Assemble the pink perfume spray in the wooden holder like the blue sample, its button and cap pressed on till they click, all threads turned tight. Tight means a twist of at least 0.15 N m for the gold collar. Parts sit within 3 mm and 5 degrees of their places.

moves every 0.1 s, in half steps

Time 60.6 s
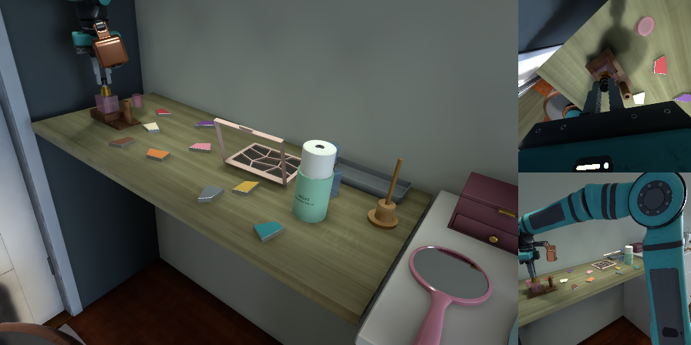C530 R395576493500600500587500550020

hold
hold
hold
hold
R502480498500500500518
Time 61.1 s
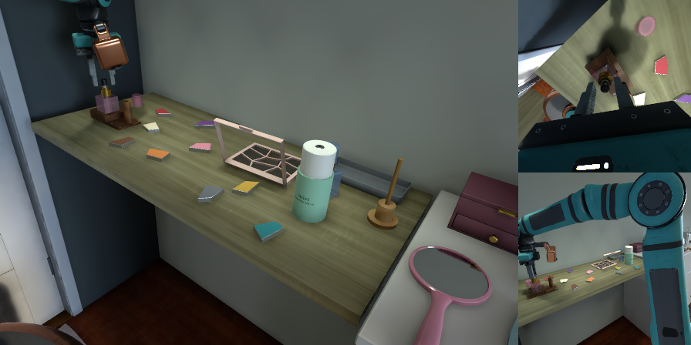C530 R395577493500600500587500550033

R502462500
R506444511
R513442526500498500500
R528462556
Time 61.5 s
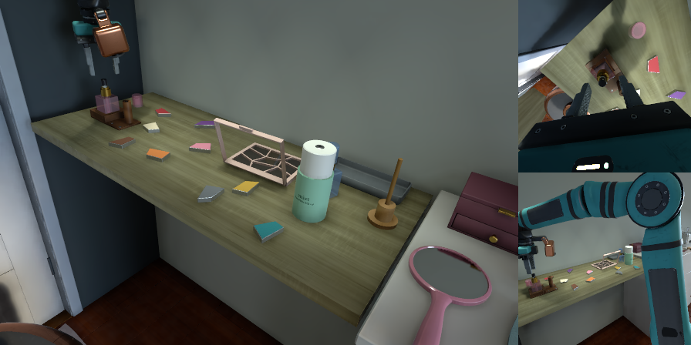C530 R397569496500600500586500550051

R541492582500496500500
R548530603
R549558607
R543580594500498500500
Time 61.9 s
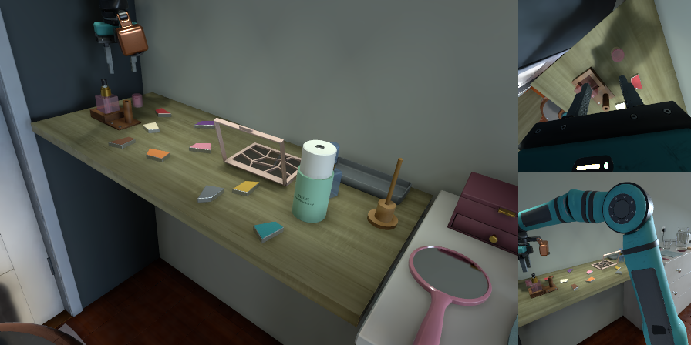C530 R404574512500600499586500552051

R535590571502498500500
R524582543
R512564520502498500500
R505536507
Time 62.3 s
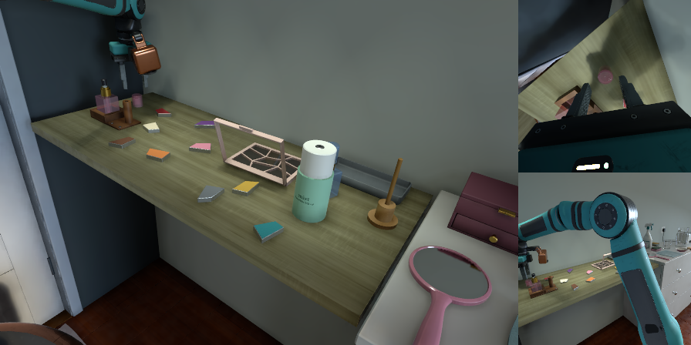C530 R408587520500600500585500553051

hold
R500504498
hold
hold
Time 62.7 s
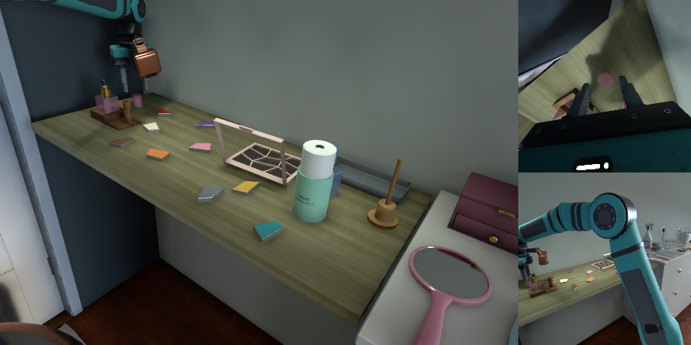C530 R408588520500600500585500553051

hold
R500512498
R502528498
R502540498
R502540498
